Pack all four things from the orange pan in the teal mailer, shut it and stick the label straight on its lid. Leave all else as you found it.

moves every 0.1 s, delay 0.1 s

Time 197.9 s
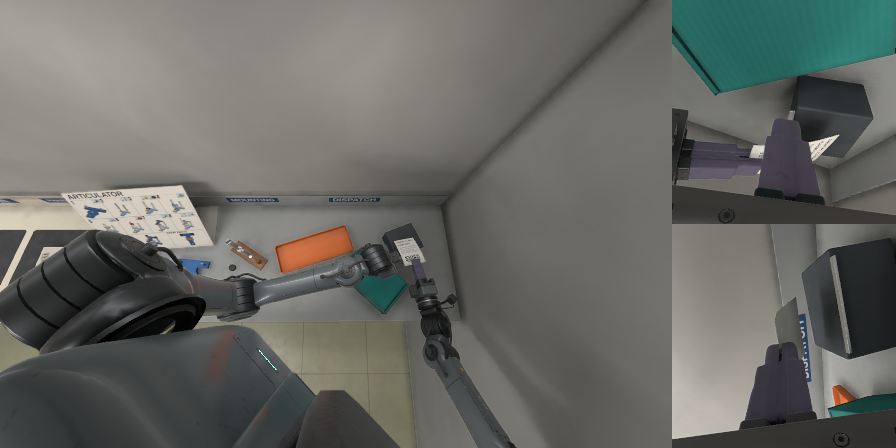C570 R566701287500522598502597478000e579632167 L547698286540591514467500595000e438651254

R460502483500528500500
R459503481500529500500
R459503480500529501500
R459503480500528500500e424526513
R460502481500527500500e415519515
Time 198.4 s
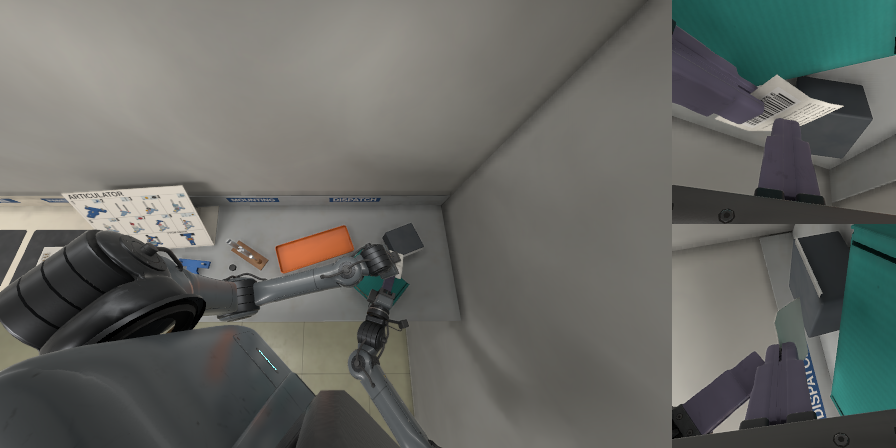C570 R544702276549524584489597479000e546648166 L548698286540591514467500595000e439651254

R463501483500525500500e411511511
R472502486499519500500e428503508
R483501490499511499500e454498506
R494500496500505499500e479497504
Re493499502
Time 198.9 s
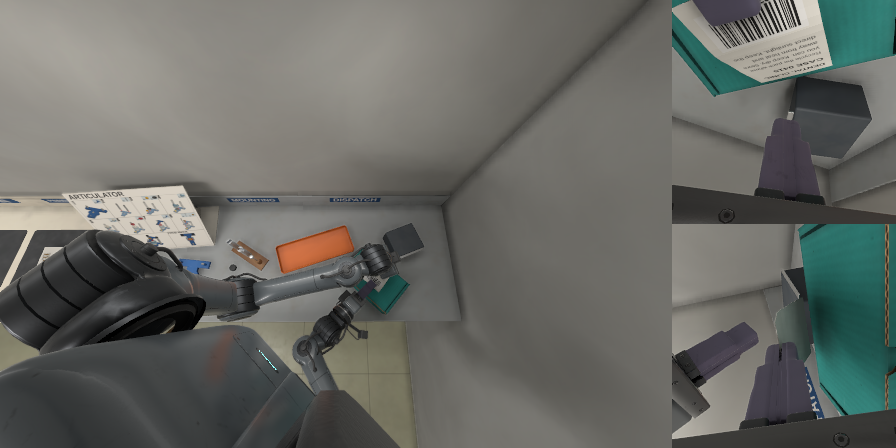C570 R531703269571524566484597482000e515651170 L548698286540591514467500595000e439651254

hold
hold
hold
R499505499499500501500 L499506499
R499510497497500502500e495499496 L498514498
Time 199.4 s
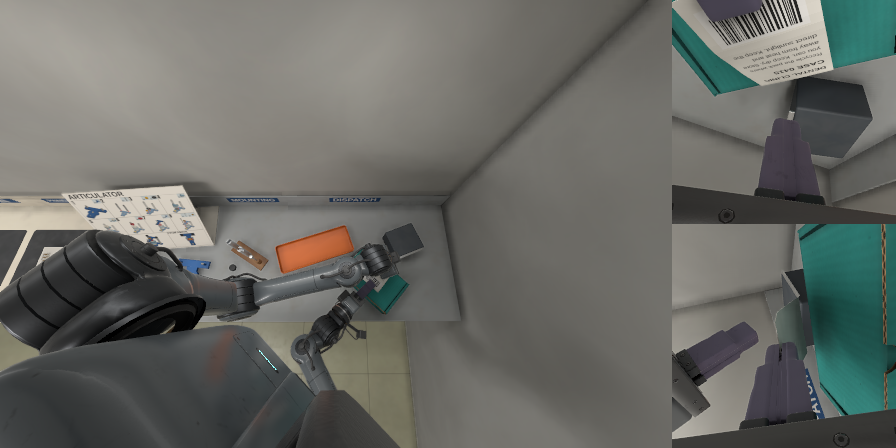C570 R531704269571525566483597482000e514651170 L548699286540591514467500595000e438651254

R498514496496500503500e491498494 L497525496500501500500
R498516496496500504500 L496532494500502500500
R498515496496500504500 L496529495
R498512496497500503500 L498520497
R499507498 L499513499
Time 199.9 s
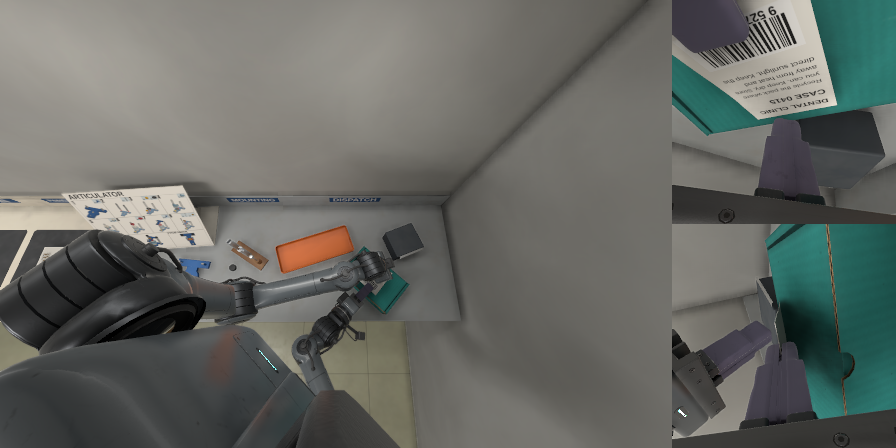C570 R530712267569534564477594475000e512650168 L546713283540591513469500595000e438651252

L499511500
L500509500
R501500500500500500512 L501507500
L501504500
L500504500
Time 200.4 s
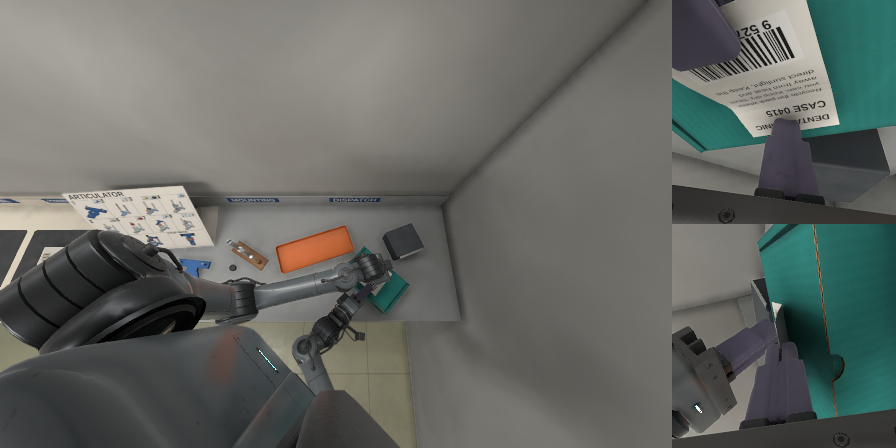C570 R530712267569534563477594475000e511650168 L546717283540591513469500595000e438651252

hold
hold
hold
R499499499
R495499495
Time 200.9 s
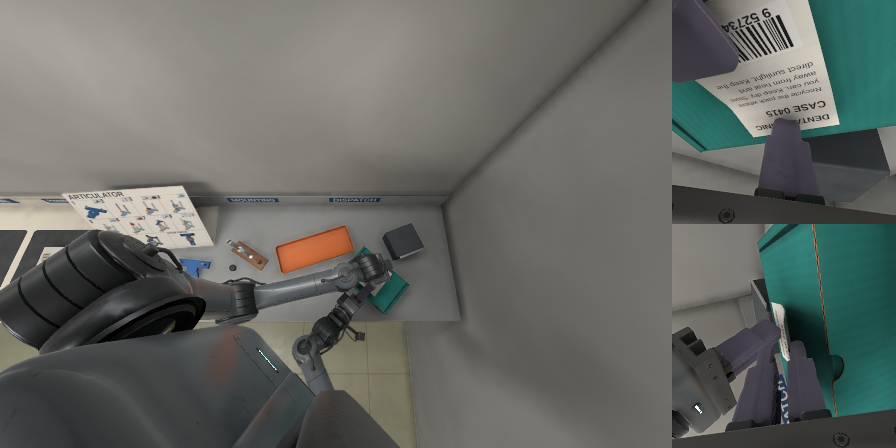C570 R530712267569534564477594475013e511650168 L546717283540591513469500595000e438651252

R492498490e492498490
R489495483e487496479
R489492477500499500500e488494470 L500503499
R497485471501497500500e503494460 L499499498
R506478467501496501535e519494454 L496495496
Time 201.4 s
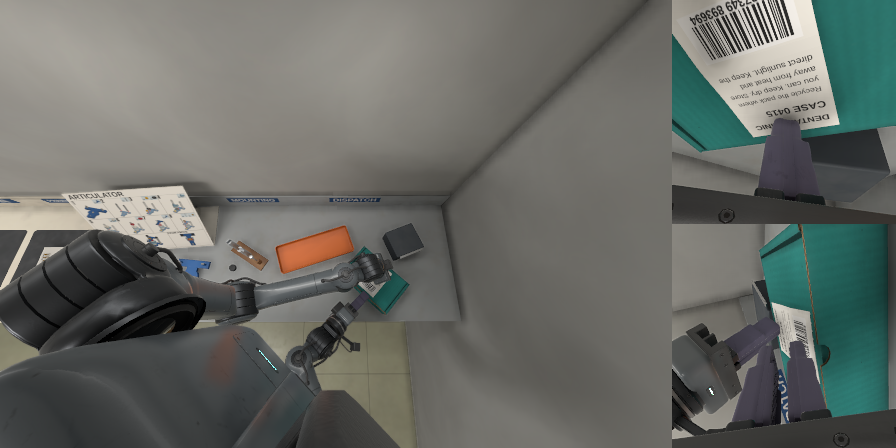C570 R526708257568534565477594475013e508648155 L545717283540591513469500595000e438651252

R510476466501496501500e526492455 L491492489
R509477469501496501500 L485493483
R506483477501497501500e514490469 L485500485
R504490486e502491479 L491506490
R502495495e498495490 L496508496
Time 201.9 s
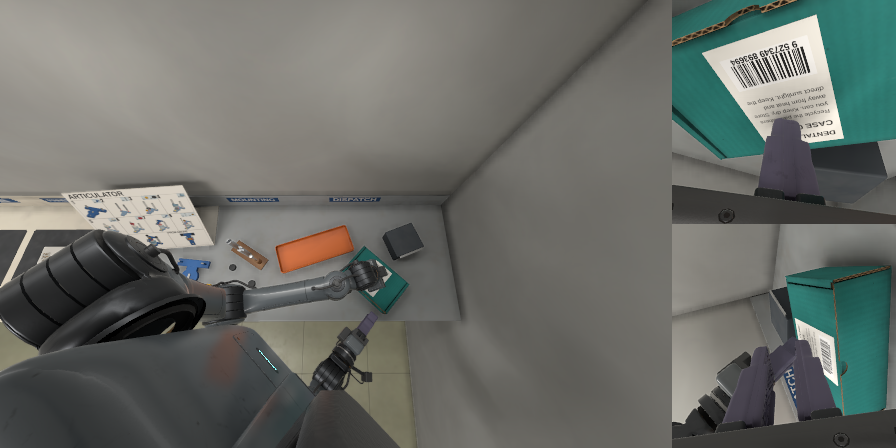C570 R530697242563535569476594474035e517643135 L540715276540591513469500595000e430651250

R501498499e499498497 L498508499
hold
hold
L498497498
L496492495
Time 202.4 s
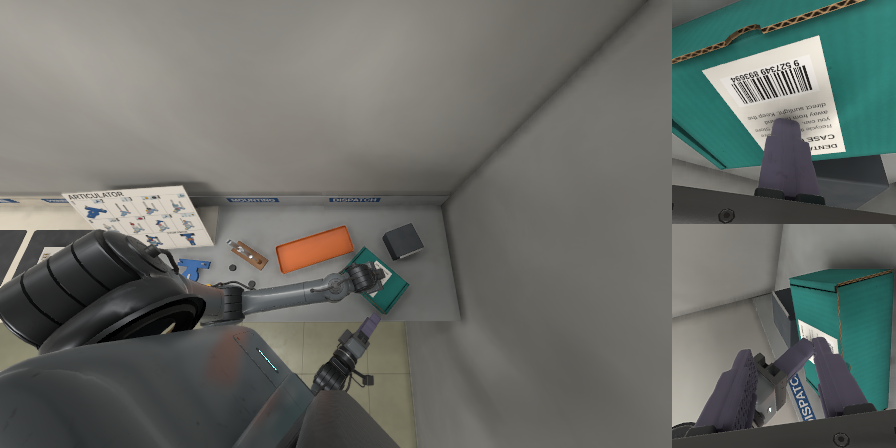C570 R530697242563535569477594475048e517643134 L539717276540591513469500595000e430651250

L491491489
L486494483
L486500485
L491505490
L496508495
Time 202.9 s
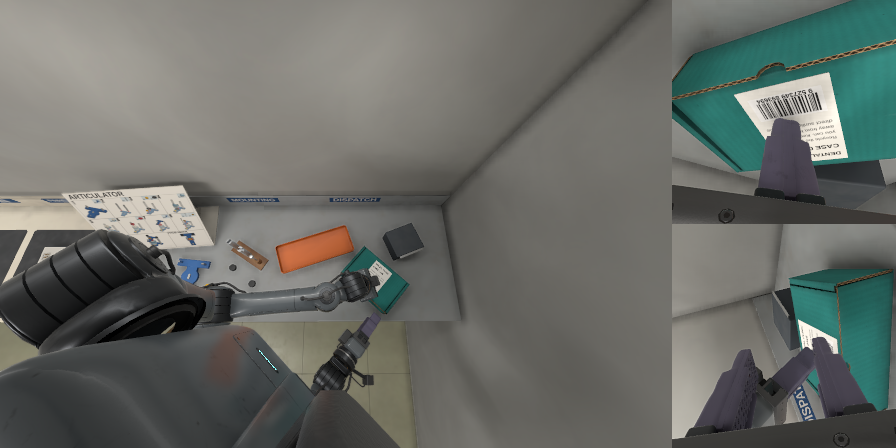C570 R530697242563535569477594475048e517642135 L533715269540591513469500595000e423650249

L498508498
L499505500
L500501500
L500493500
L500484500500500500540
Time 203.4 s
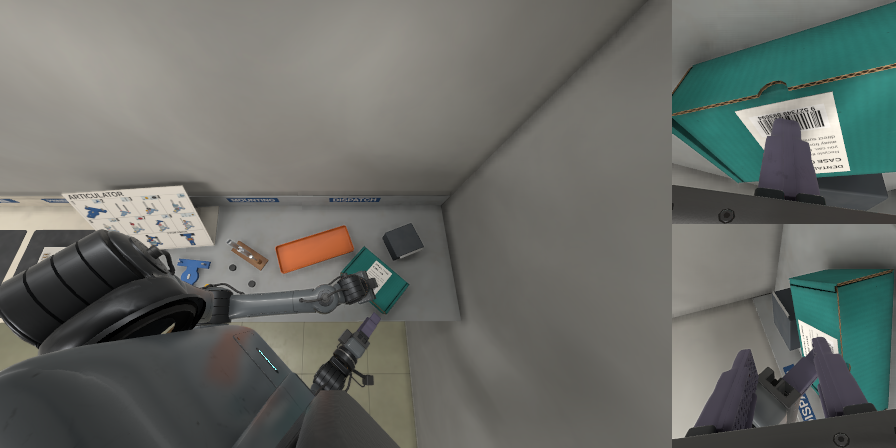C570 R530697242563535569477594475048e517643135 L532716268540591513469500595000e423650249

L499472499500500500540
L497461496500500500540
L492457491500500500540
L489460488500500500539
L490472489
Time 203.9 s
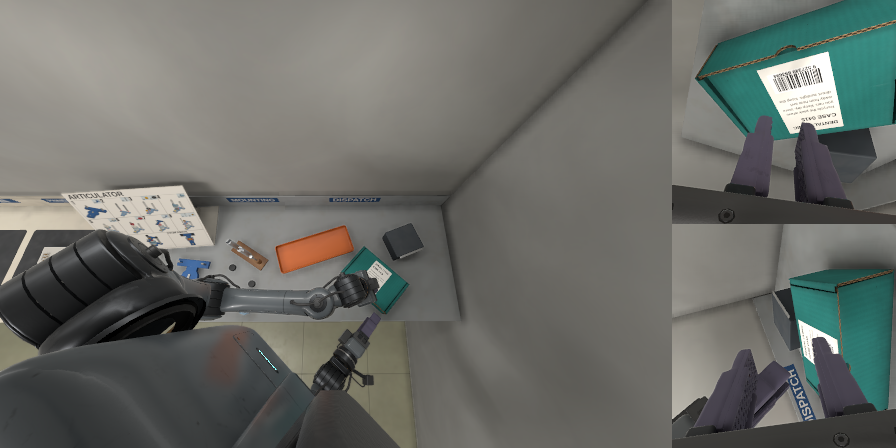C570 R530697242563535569477594475048e517642135 L529696265541590513469500595037e418650258

L494483493
L497492496
hold
hold
hold
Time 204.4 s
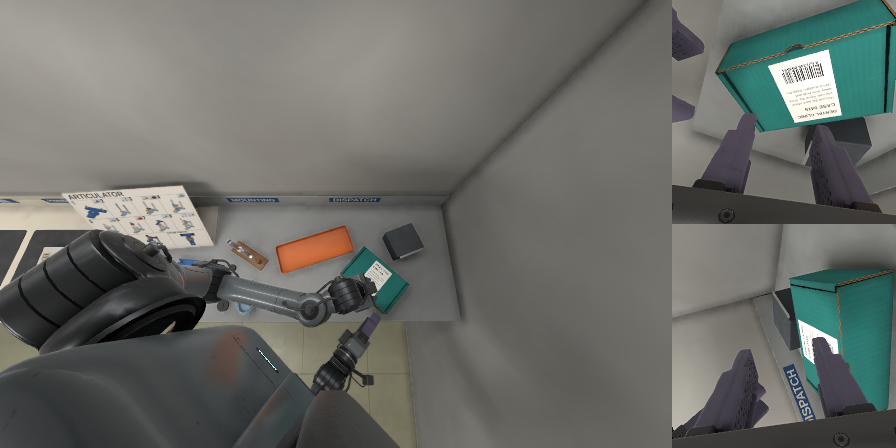C570 R530697242563535569477594475048e517643135 L527691263540590513469500595047e418649265

hold
hold
hold
hold
hold
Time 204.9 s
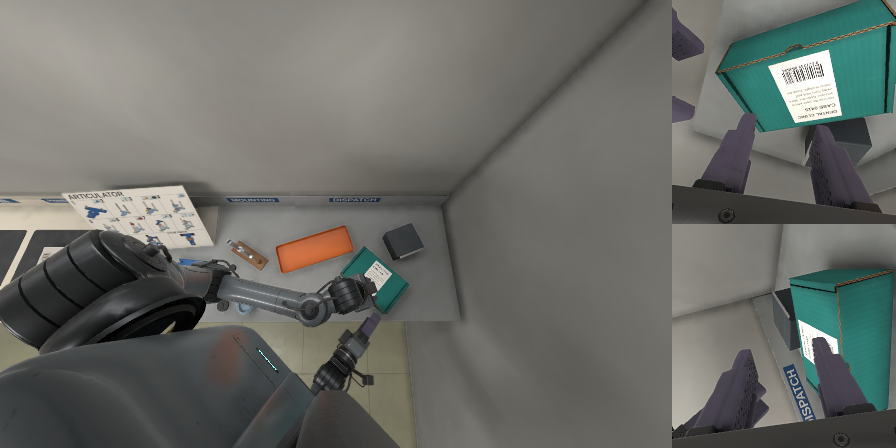C570 R530697242563535569477594475048e517643135 L527691263540591513469500595047e418649264

hold
hold
hold
hold
hold
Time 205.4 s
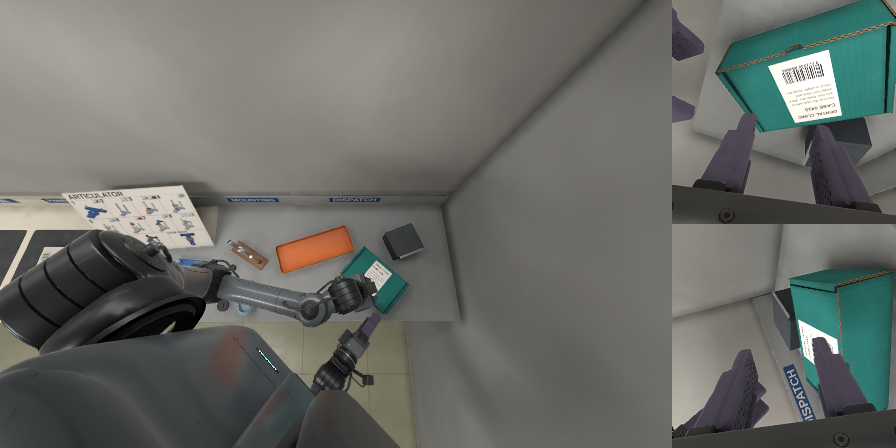C570 R530697242563535569477594475048e517643135 L527691263540591513469500595047e418649264

done
